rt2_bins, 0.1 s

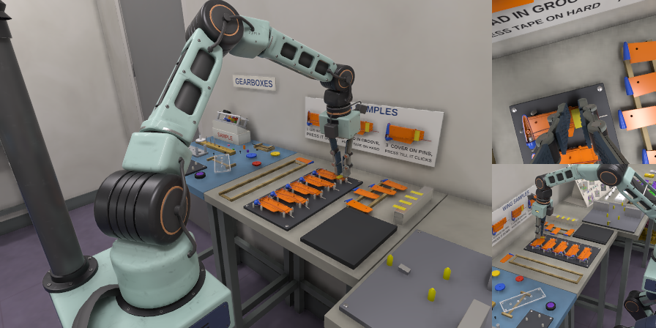R 647 42 35, 18 0 -98, 0 -100 0, 17. Base. Camera -116 -423 423, 59 71 -38, 75 -66 -7

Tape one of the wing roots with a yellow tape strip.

0 128 128 129 128 128 128 224 128 128 128
